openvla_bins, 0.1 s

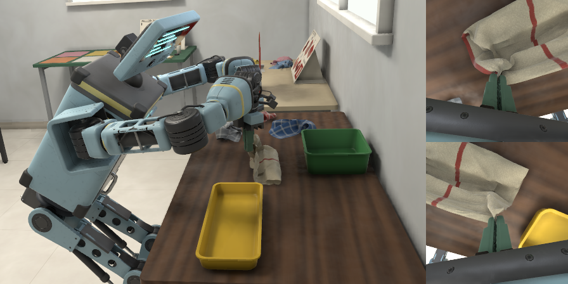R 113 16 1434, 6 93 36, 47 29 -83, 2. L 134 -36 1632, 5 93 36, -67 30 -68, 3. Base. Camera 645, -6 -93 -35

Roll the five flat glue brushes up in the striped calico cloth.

131 124 126 128 119 125 7 130 125 126 128 137 132 8 128 128 128
